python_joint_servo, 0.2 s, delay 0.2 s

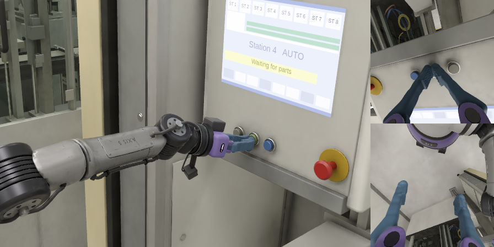R joints 159 -9 -108 49 -19 115 -117, 302 59 1410, 0 0 -100, 0 100 0, 100. L joints 124 6 120 57 95 17 126, 696 675 1273, 76 59 -26, -61 79 0, 0. Torso joints 228. Camera 624 -353 1704, -6 93 -36, 100 7 3
right.servo_j([2.781, -0.156, -1.883, 0.850, -0.327, 2.008, -2.038])
right.gripper.move(0.100)
left.servo_j([2.170, 0.103, 2.101, 0.997, 1.658, 0.295, 2.196])
left.gripper.move(0.000)
torso.move(0.228)

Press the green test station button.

right.servo_j([2.780, -0.160, -1.883, 0.842, -0.327, 2.013, -2.039])
left.servo_j([2.296, -0.111, 2.068, 1.375, 2.018, 0.365, 1.826])
left.gripper.move(0.039)
torso.move(0.227)
